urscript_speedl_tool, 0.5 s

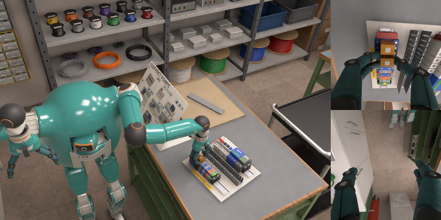R -420 830 624, 0 100 0, 89 0 45, 126, tips 0 -75 146, 12 74 147, -12 74 147. L 193 1144 919, 8 100 -1, 80 -6 60, 24, tips 0 23 145, 12 -19 146, -12 -18 145. Base. Camera 1215, 1 67 74, 100 -2 0

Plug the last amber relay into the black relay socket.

speedl(in_tool([0.000, 0.000, 0.000, 0.00, 0.00, 0.00]), a=5) # right
rq_move(0) # right
set_thumb([0.000, 0.000, 0.000]) # right
set_index([0.000, 0.000, 0.000]) # right
set_middle([0.000, 0.000, 0.000]) # right
speedl(in_tool([0.000, 0.000, 0.000, 0.00, 0.00, 0.00]), a=5) # left
rq_move(188) # left
set_thumb([0.000, 0.008, 0.001]) # left
set_index([0.000, -0.014, 0.000]) # left
set_middle([0.000, -0.010, 0.001]) # left
set_base([0.000, 0.000, 0.000])
